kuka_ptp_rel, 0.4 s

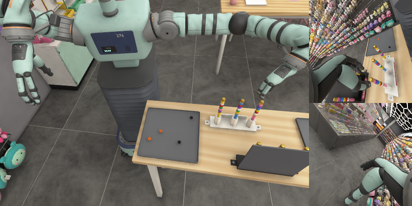R joints 138 56 -89 88 -112 99 -149, 528 -84 1250, 0 0 -100, 100 0 0, 81, tips 13 -10 103, 18 89 104, 3 90 105. L joints 6 90 20 66 158 -116 -32, 391 592 1032, 0 0 -100, -59 80 0, 34, tips 14 -16 105, 20 -63 105, 5 -62 105. Torso joints 215. Base. Camera 866 248 1592, -62 -9 -78, -3 100 -9

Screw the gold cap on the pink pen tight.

R: PTP_REL {A1 -0.22, A2 -0.12, A3 0.21, A4 -0.20, A5 -0.19, A6 0.13, A7 -0.14}
L: PTP_REL {A1 -17.37, A2 -2.46, A3 24.86, A4 8.19, A5 -5.94, A6 0.97, A7 15.23}
L: GRIP(34.7)
